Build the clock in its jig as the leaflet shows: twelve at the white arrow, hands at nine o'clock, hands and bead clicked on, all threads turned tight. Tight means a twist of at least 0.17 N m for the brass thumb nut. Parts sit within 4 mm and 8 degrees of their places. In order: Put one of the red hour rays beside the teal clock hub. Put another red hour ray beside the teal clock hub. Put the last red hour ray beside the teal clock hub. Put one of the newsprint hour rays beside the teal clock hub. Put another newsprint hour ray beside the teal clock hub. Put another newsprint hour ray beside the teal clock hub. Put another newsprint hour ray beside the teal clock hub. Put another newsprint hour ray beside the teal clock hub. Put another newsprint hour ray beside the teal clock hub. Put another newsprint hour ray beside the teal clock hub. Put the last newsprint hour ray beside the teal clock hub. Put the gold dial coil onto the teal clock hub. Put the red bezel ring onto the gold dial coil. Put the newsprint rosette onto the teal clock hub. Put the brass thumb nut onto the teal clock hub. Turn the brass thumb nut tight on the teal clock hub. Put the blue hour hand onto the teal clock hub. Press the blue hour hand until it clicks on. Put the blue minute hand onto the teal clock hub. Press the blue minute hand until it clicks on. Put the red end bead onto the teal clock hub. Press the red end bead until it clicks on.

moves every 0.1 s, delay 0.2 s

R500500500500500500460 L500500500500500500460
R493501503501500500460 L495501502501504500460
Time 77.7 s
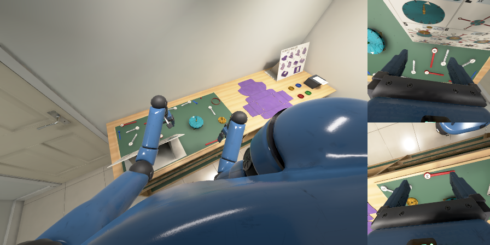C557 R569687339500600500407500464094e545653267 L470671351500600500407500464094e454636276 E478557

R483502508503500500460 L486502504503510500460
R469503515505499500500 L473504507504518500500
R455504521507499501460 L461505510505526500460
R445504522506499502460 L453504509504531501460
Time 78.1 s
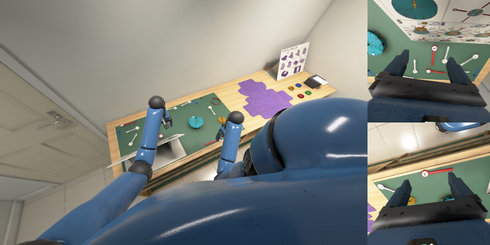C557 R564687341500600503407501464080e544653266 L465671352500600503403501474081e452637276 E478557

R440503521505499503470 L448501506501534502468
R439502520503499503500 L447497502498535502500
R439500518500500503500 L446495499496535502500
R439497516497500502500 L446496498496535502500
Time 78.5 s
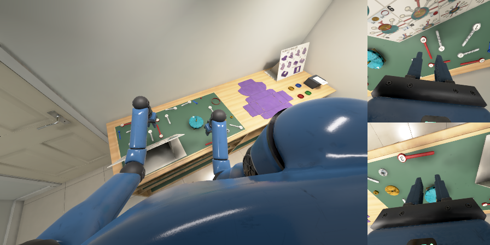C557 R541689351498599511407502462028e544653267 L445672356501600506402500522028e445638276 E478557

R439495514495500501500 L445498499497536502500
R439493512493500500500 L444498499499536501500
R438491509492500498500 L445496500500536501500
R438491505493499497500 L447493500500535501500
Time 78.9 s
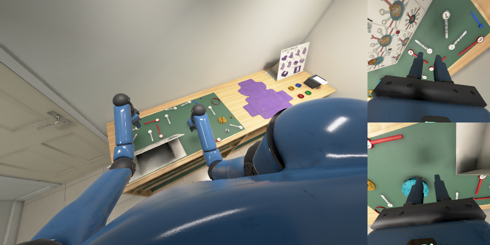C557 R514688358496600506407499462028e539652279 L421671355501600500427501569028e434635279 E478557

R438493501494499497500 L450491499500534501500
R439497497494499497500 L459496498500529501500
R439501493495499497500 L470505498500522501500
R440506489497500497500 L482513499500513500500
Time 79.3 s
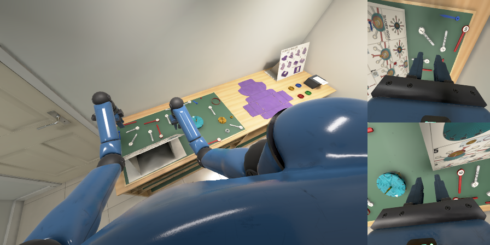C557 R483685359502600494408500461028e523645297 L396669355500600500475500597028e422629283 E478557

R442512486498500498500 L493516500
R443518484499501500500 L500512499
R446523481499502501500 L501505499
R452525479500502501500
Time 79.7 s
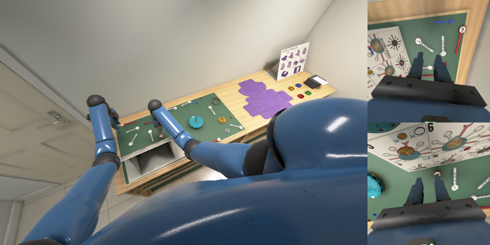C557 R457690354506599490408502462028e508637301 L391675355501600500486501599028e420629282 E478557

R459525480501503502500
R469521483 L501500500
R480515488501502502500 L501500500
R490508494
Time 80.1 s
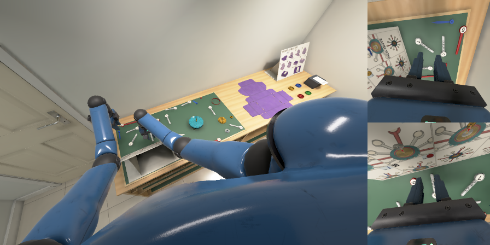C557 R440700347505599490406501465028e499632302 L391675355500600500486500599028e420629282 E478557

hold
R500500500
hold
hold
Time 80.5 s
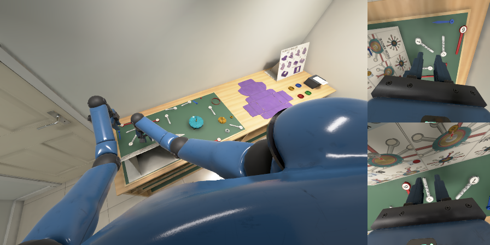C557 R436703344504600491406500466028e496630301 L391675355500600500486500599028e420629282 E478557

B502498501
B507491502
B513483504
B519475506
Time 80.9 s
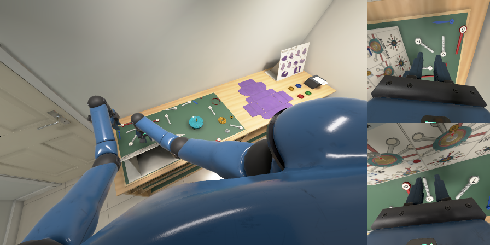C557 R436703345504600491406500466028e496631301 L392675356500600500486500599028e420629282 E478557

B524469508
B527466509
B528465509
B526467509
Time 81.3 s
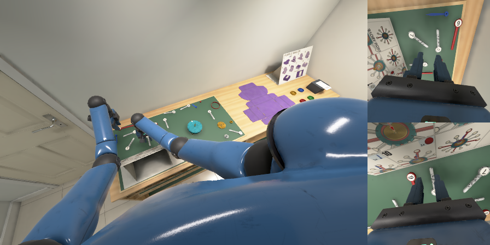C557 R436703344504600491406500466028e495631299 L391675356500600500486500599028e419629281 E478557

B523470508
B519476507
B513483505
B507491503
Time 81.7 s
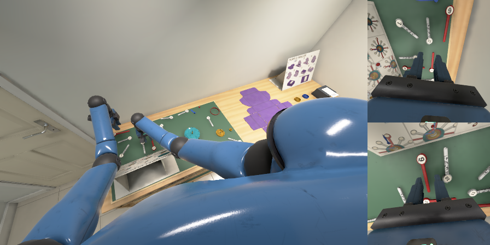C557 R436703344503599491406500466028e495630299 L391675355500600500486501599028e419629280 E478557

hold
hold
hold
hold
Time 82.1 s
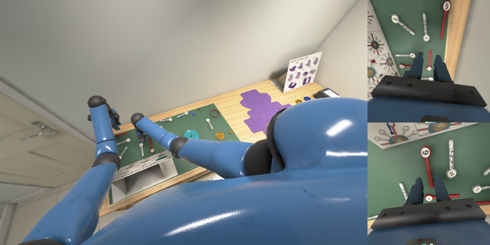C557 R436703344503599491406500466028e496630300 L391675355500600499486501599028e420629281 E478557

hold
hold
hold
hold
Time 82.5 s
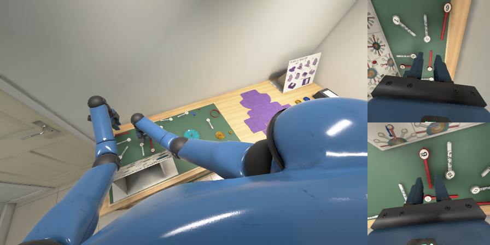C557 R436703344504600491406500466028e496631301 L391675355500600500486500599028e420629282 E478557

hold
hold
R500502500 L500502499
R500507500e500508500 L501507500e500508500
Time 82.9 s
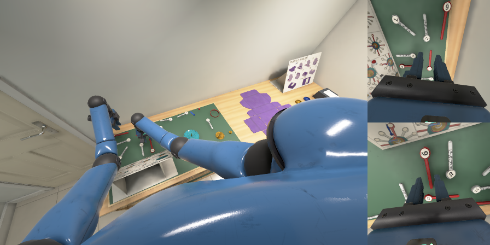C557 R436703344504600491406500466028e496630301 L391675355500600500486500599028e420629282 E478557

R501512500e500514500 L501512501e500513500
R501512500e501514500 L500512501e500513501
R500505501e500507500 Le500507500
R500501500
